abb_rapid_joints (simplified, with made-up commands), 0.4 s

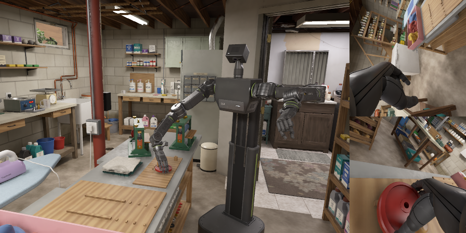R joints 52 26 -78 38 115 -48 -83, 574 -195 21, -1 0 -100, 34 94 0, 81, tips 14 -20 98, 18 97 100, 3 96 102, -10 92 102, -23 87 86. L joints 113 82 -111 91 72 -47 -13, 559 535 392, 20 46 -86, -94 33 -4, 17, tips 12 -19 105, 13 -60 105, 5 -37 62, -8 -34 55, -18 -33 50. Torso joints 860. Base. Camera 1587 863 667, -71 -68 -20, -69 72 2
T_ROB_R: MoveAbsJ [52.4,26.0,-77.7,38.0,115.5,-47.8,-83.4], v10, fine, tool0;
T_ROB_R: g_MoveTo 80.6;
T_ROB_R: Set_thumb [14.2,-20.1,98.5];
T_ROB_R: Set_index [17.9,97.2,99.9];
T_ROB_R: Set_middle [3.1,95.6,102.1];
T_ROB_R: Set_ring [-10.3,91.8,101.5];
T_ROB_R: Set_little [-23.1,86.6,86.4];
T_ROB_L: MoveAbsJ [112.8,81.7,-110.9,90.7,71.5,-47.3,-12.5], v10, fine, tool0;
T_ROB_L: g_MoveTo 16.6;
T_ROB_L: Set_thumb [12.3,-19.0,104.9];
T_ROB_L: Set_index [12.7,-59.9,105.3];
T_ROB_L: Set_middle [5.5,-36.7,62.1];
T_ROB_L: Set_ring [-8.0,-34.1,55.0];
T_ROB_L: Set_little [-18.0,-32.9,49.8];
Set_torso [860.0];
Set_base [0.0,0.0,0.0];

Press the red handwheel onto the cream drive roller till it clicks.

T_ROB_R: MoveAbsJ [54.9,32.0,-80.6,49.5,113.4,-46.3,-75.2], v150, fine, tool0;
T_ROB_R: Set_thumb [10.6,-1.9,103.7];
T_ROB_R: Set_index [17.6,80.9,105.1];
T_ROB_R: Set_middle [3.3,89.4,103.3];
T_ROB_R: Set_ring [-10.4,84.7,103.7];
T_ROB_R: Set_little [-23.4,87.8,86.2];
T_ROB_L: MoveAbsJ [112.9,81.8,-110.9,90.8,71.5,-47.3,-12.5], v10, fine, tool0;
T_ROB_L: g_MoveTo 16.5;
T_ROB_L: Set_thumb [12.1,-18.9,104.9];
T_ROB_L: Set_index [12.7,-59.5,105.3];
T_ROB_L: Set_middle [5.4,-36.8,61.4];
T_ROB_L: Set_little [-17.7,-32.9,49.2];
